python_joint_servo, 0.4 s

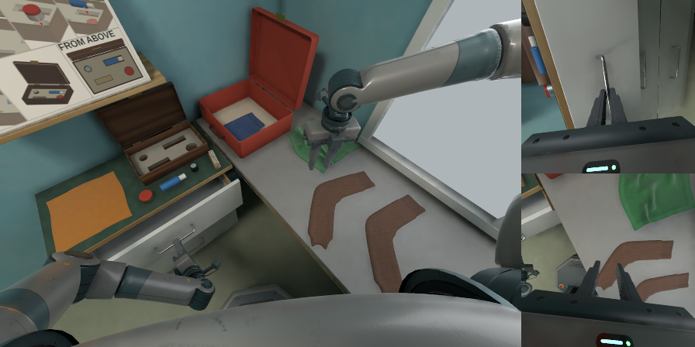R joints 105 46 -123 122 87 -66 73, 503 -247 404, 0 0 -100, 0 -100 0, 37. L joints 33 28 -118 92 -23 -107 52, 427 283 76, 79 46 -40, -35 -20 -92, 10. Torso joints 788. Base. Head -8 55. Camera 128 -10 937, 56 -8 -82, -14 -99 0
right.servo_j([1.835, 0.811, -2.148, 2.134, 1.516, -1.152, 1.279])
right.gripper.move(0.037)
left.servo_j([0.570, 0.492, -2.060, 1.607, -0.402, -1.862, 0.909])
left.gripper.move(0.010)
torso.move(0.788)
base.move(0.000, 0.000, 0.000)
head.move(-0.140, 0.961)

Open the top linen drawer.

right.servo_j([1.834, 0.812, -2.149, 2.134, 1.515, -1.152, 1.279])
left.servo_j([0.427, 0.401, -2.065, 1.643, -0.479, -2.039, 0.891])
left.gripper.move(0.000)
head.move(-0.143, 0.959)
